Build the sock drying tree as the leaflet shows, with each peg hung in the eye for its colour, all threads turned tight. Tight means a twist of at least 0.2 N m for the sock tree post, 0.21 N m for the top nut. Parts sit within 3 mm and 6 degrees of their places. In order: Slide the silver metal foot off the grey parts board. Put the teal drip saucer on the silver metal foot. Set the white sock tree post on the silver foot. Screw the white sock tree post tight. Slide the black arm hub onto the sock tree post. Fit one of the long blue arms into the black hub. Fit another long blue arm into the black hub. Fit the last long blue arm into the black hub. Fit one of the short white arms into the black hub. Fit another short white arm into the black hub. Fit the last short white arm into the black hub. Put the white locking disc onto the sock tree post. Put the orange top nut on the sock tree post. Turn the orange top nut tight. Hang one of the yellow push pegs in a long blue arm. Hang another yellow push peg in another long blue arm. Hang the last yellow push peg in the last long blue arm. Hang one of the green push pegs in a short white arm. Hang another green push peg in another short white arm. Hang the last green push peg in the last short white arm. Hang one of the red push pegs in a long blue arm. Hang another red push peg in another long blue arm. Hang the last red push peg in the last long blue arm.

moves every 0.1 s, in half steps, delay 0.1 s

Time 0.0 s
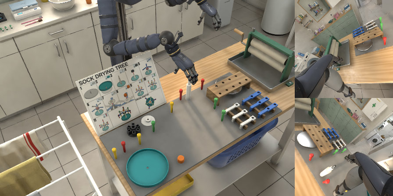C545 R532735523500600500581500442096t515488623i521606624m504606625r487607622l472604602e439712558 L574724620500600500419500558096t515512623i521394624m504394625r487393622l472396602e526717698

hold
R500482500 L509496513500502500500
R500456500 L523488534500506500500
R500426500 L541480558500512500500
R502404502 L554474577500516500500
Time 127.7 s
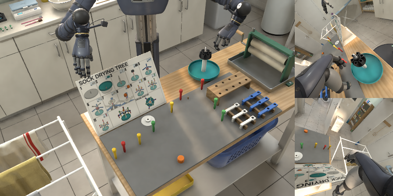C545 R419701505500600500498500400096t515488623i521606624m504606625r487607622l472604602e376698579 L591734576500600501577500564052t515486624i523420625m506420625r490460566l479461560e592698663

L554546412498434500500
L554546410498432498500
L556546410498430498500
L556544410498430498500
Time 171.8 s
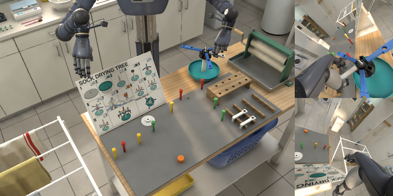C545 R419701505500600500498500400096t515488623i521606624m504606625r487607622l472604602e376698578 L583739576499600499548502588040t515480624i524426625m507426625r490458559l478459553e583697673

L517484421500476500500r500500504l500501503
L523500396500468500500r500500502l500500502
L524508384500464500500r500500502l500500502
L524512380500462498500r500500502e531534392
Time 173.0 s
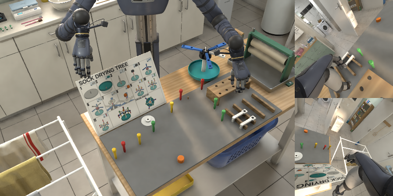C545 R420701505500600500498500400096t515488623i521606624m504606625r487607622l472604602e376698578 L596753509499600500471499596047t515484624i524422625m507422625r490460566l479461560e584717609

L514564405498462500500
L510556427500472500500
L506544454500482498500
L502526480
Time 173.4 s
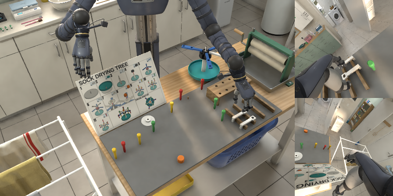C545 R419701505500600500498500400096t515488623i521606624m504606625r487607622l472604602e376698578 L600765491499600501449499586047t515484624i524422625m507422625r490460566l479461560e575717591

hold
hold
hold
hold
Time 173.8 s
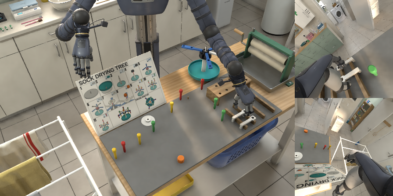C545 R419701505500600500498500400096t515488623i521606624m504606625r487607622l472604602e376698578 L600767490500600500447500585047t515484624i524422625m507422625r490460566l479461560e574718590

hold
L500514500t500492500i500508500m500508500
L500528502t500488500i500512500m500511500
L500532502t500489500i500512500m500512500
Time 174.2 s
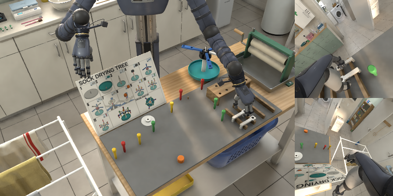C545 R419701505500600500498500400096t515488623i521606624m504606625r487607622l472604602e376698578 L600769490500600500447500585040t515481624i524426625m507426625r490460566l479461560e573718590

L500526500t500490500i500512500m500512500
L500516500t500490500i500510500m500510500
Lt500492500i500505500m500505500
Lt500497500i500504500m500504500
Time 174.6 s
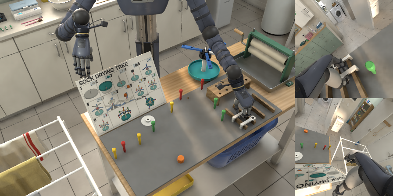C545 R419701505500600500498500400096t515488623i521606624m504606625r487607622l472604602e376698578 L600774490500600500447500585013t515468624i524440626m507440625r490460566l479461560e573718590

Lt500499499i499502499m499501499
L500494500t501494497i499505498m499504498r500500498l500500498
L498468500t501488496i499506498m499505497r500500497l501500497
L496436504500504500500
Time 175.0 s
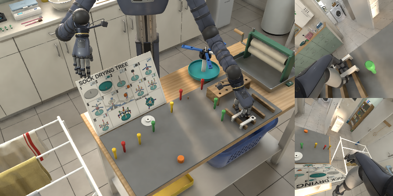C545 R419701505500600500498500400096t515488623i521606624m504606625r487607622l472604602e376698578 L600773490500600500447500585011t515467624i524442625m506442625r490460565l479461559e573718590

L481420516498524498500m500505498r500500497l501499497
L463418531499546494500i499506498r500500497
L448434544497564492500l500500498
L439448551497574494500r500500497l500500498
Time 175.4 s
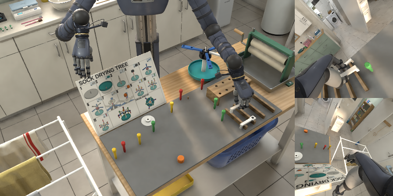C545 R419701505500600500498500400096t515488623i521606624m504606625r487607622l472604602e376698578 L594756494503600498468503595010t515466624i524442625m506442625r490460561l479460555e581717600

L437458553494578496500
L437458553494580496500r500499497l500499498
L437458553494580496500
L439458553492580497500
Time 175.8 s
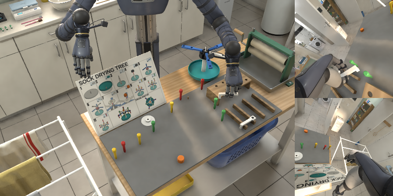C545 R420701505500600500498500400096t515488623i521606624m504606625r487607622l472604602e376698578 L581747505506599491525507597010t515466624i524442625m506442625r490459558l479460553e594710611

L441460555492580499500r499499498l500499498
L445460558492580501500e534464521
L453464562492578503500e525472516
L458468567490578503500r500498499e521476514
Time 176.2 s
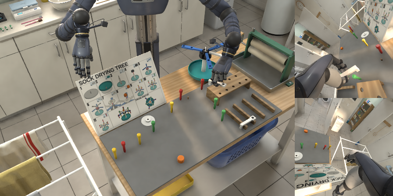C545 R419701505500600500498500400096t515488623i521606624m504606625r487607622l472604602e376698578 L568738517500599483574511566010t515466624i524442625m506442625r490458556l478459551e602702617

L464472571490580503500e517480512
L471476578492580505500
L477480582493578507500
L483484587493578509500
